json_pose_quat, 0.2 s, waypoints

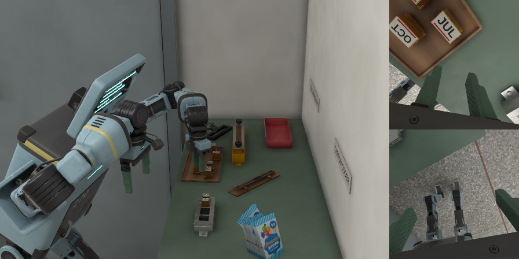R 399 -166 246, 0 0 -100, 0 -100 0, 110. L 440 263 77, 1 -1 -100, 76 -65 1, 34. Base. Camera 999 -1322 960, -31 86 -40, 94 33 -3
{"right": {"position": [0.399, -0.166, 0.246], "rotation": [0.002, -1.000, 0.001, 0.000], "gripper": 0.110}, "left": {"position": [0.440, 0.263, 0.077], "rotation": [0.004, 0.909, 0.417, 0.002], "gripper": 0.034}, "base": [0.000, 0.000, 0.000]}

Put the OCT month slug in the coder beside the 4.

{"right": {"position": [0.398, -0.165, 0.247]}, "left": {"position": [0.410, 0.328, 0.075], "rotation": [-0.001, 0.695, 0.719, 0.001]}}
